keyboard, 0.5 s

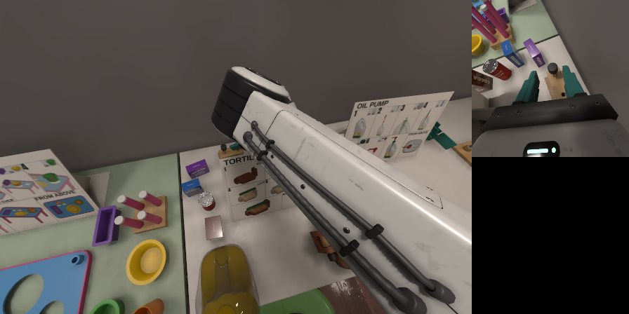R -9 526 368, -81 58 -3, -3 2 100, 48. Base. Camera 680, 0 87 49, 100 0 0

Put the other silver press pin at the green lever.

> a5 f12 w1 i1 q1 j1
